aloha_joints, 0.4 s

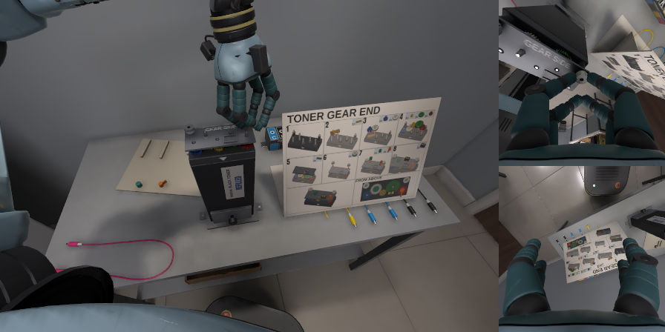R joints 158 49 -116 94 -45 115 135, 362 -251 495, 0 0 -100, 0 100 0, 112, tips 19 -66 131, 19 66 131, -19 66 131, -19 -66 131. L joints 125 38 -104 100 -49 87 29, 415 86 339, -13 -22 -97, 86 -51 0, 12, tips 19 14 131, 19 -15 130, -19 -6 128, -19 6 128. Torso joints 621. Base. Camera 126 17 594, 59 15 -79, 25 -97 0
[2.185, 0.663, -1.813, 1.738, -0.851, 1.514, 0.499, 0.11, 0.019, 0.014, 0.131, 0.019, -0.015, 0.130, -0.019, -0.006, 0.128, -0.019, 0.006, 0.128, 2.757, 0.850, -2.020, 1.638, -0.786, 2.006, 2.360, 1.00, 0.019, -0.066, 0.131, 0.019, 0.066, 0.131, -0.019, 0.066, 0.131, -0.019, -0.066, 0.131, 0.621, 0.000, 0.000, 0.000]

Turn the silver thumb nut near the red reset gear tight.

[2.059, 0.528, -1.682, 1.594, -0.922, 1.831, -0.513, 0.00, 0.019, 0.003, 0.127, 0.019, 0.001, 0.124, -0.019, 0.001, 0.125, -0.019, 0.000, 0.125, 2.757, 0.847, -2.019, 1.634, -0.785, 2.008, 2.360, 1.00, 0.019, -0.066, 0.131, 0.019, 0.066, 0.131, -0.019, 0.066, 0.131, -0.019, -0.066, 0.131, 0.620, 0.000, 0.000, 0.000]
